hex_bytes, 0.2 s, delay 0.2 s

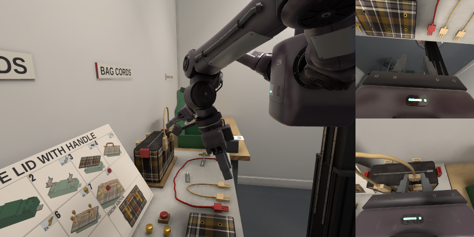R -43 203 848, -80 59 14, 17 0 99, 31. L 123 238 461, 34 94 -7, 21 0 98, 46. Base. Camera 410, -1 21 98, 100 3 0

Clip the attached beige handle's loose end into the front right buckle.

8047FF7F98097EB811FFF800800800800800800952800800800
